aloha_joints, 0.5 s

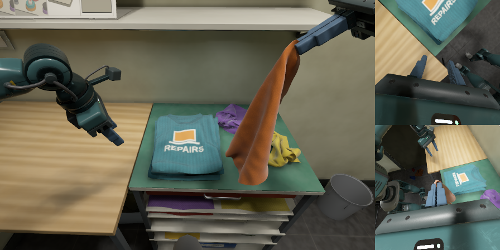R joints 95 58 -62 88 -47 88 -44, 459 -206 1293, 3 78 -62, 100 -4 0, 2. L joints 94 56 -88 115 -92 76 -1, 464 188 1076, 26 -21 -94, -85 -51 -12, 51. Torso joints 458. Base. Head 0 40. Camera 114 0 1395, 77 0 -64, 0 -100 0
[1.648, 0.986, -1.534, 2.001, -1.601, 1.325, -0.019, 0.46, 1.661, 1.014, -1.074, 1.540, -0.823, 1.539, -0.772, 0.02, 0.458, 0.000, 0.000, 0.000, 0.001, 0.698]

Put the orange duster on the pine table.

[1.501, 1.030, -1.461, 1.911, -1.404, 1.091, -0.408, 0.56, 1.661, 1.014, -1.074, 1.539, -0.823, 1.540, -0.773, 0.00, 0.458, 0.000, 0.000, 0.000, 0.000, 0.696]
